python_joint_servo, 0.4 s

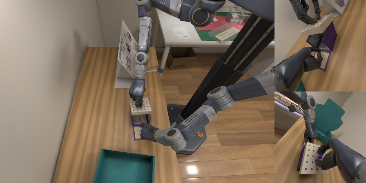R joints 70 81 -133 104 -7 -2 83, 433 -195 123, 13 22 -97, 79 57 23, 19, tips 16 29 124, 23 63 125, 6 63 125, -10 43 56, -22 41 51. L joints -47 35 53 57 11 -72 -82, 489 -53 20, 0 -3 -100, -22 98 -2, 0, tips 33 -78 95, 29 -109 122, 5 -41 64, -10 -38 59, -22 -38 54. Torso joints 669. Base. Camera 724 73 788, -40 -41 -82, -76 65 5
right.servo_j([1.229, 1.422, -2.327, 1.809, -0.123, -0.040, 1.453])
right.gripper.move(0.019)
right.move_thumb(0.016, 0.029, 0.124)
right.move_index(0.023, 0.063, 0.125)
right.move_middle(0.006, 0.063, 0.125)
right.move_ring(-0.010, 0.043, 0.056)
right.move_little(-0.022, 0.041, 0.051)
left.servo_j([-0.826, 0.605, 0.928, 1.000, 0.197, -1.265, -1.438])
left.gripper.move(0.000)
left.move_thumb(0.033, -0.078, 0.095)
left.move_index(0.029, -0.109, 0.122)
left.move_middle(0.005, -0.041, 0.064)
left.move_ring(-0.010, -0.038, 0.059)
left.move_little(-0.022, -0.038, 0.054)
torso.move(0.669)
base.move(0.000, 0.000, 0.000)

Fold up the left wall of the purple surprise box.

right.servo_j([1.234, 1.355, -2.338, 1.756, -0.145, -0.032, 1.423])
right.gripper.move(0.004)
right.move_thumb(0.016, 0.042, 0.120)
right.move_index(0.023, 0.056, 0.123)
right.move_middle(0.006, 0.057, 0.123)
right.move_little(-0.021, 0.041, 0.051)
left.servo_j([-0.883, 0.608, 0.915, 1.148, 0.038, -1.323, -1.134])
left.move_index(0.029, -0.110, 0.122)
left.move_middle(0.006, -0.040, 0.065)
